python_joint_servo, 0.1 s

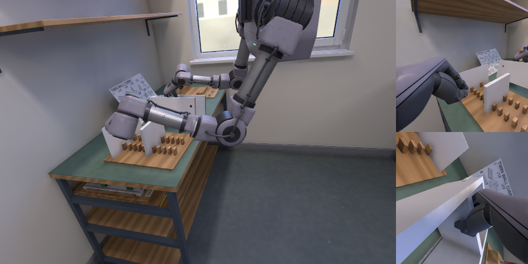R joints 3 22 100 1 -71 2, 484 -456 950, -7 -33 -94, 100 -7 -5, 9, tips 19 37 124, 22 63 126, 5 59 125, -11 55 121, -30 56 110. L joints 23 5 92 64 -76 -22, 583 99 1057, -3 -66 -75, -76 50 -42, 0, tips 14 -38 123, 20 -48 125, 5 -50 124, -11 -51 122, -37 -88 109. Torso joints 577. Base. Camera 262 863 1417, 6 -88 -47, -99 -1 -11
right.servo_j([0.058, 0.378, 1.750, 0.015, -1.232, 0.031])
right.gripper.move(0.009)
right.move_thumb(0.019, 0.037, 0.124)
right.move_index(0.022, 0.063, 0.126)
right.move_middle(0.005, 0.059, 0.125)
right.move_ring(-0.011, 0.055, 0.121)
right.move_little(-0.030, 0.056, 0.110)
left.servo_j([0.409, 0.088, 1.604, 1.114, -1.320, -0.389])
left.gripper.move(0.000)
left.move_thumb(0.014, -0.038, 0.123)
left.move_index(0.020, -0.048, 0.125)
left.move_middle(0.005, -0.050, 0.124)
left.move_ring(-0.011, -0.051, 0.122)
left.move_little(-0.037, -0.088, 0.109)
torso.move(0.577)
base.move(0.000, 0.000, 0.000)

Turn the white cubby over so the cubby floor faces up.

right.servo_j([0.042, 0.457, 1.783, 0.199, -1.217, 0.101])
right.gripper.move(0.000)
right.move_thumb(0.021, 0.073, 0.104)
right.move_index(0.020, 0.040, 0.116)
right.move_middle(0.005, 0.048, 0.120)
right.move_ring(-0.011, 0.052, 0.119)
left.servo_j([0.411, 0.086, 1.600, 1.113, -1.319, -0.391])
left.move_thumb(0.015, -0.042, 0.122)
left.move_index(0.020, -0.051, 0.125)
left.move_middle(0.005, -0.049, 0.125)
left.move_ring(-0.012, -0.051, 0.122)
